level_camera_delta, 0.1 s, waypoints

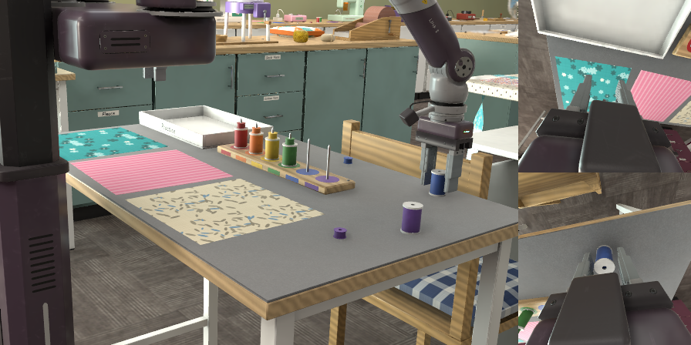R 355 353 1202, 0 100 0, 59 0 -81, 46. L -250 218 1609, 0 100 0, 59 0 -80, 46. Base. Camera 378, 1 28 96, 100 -3 0

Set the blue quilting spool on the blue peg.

R500500500500500500497 L500500500500499500500 B501500500
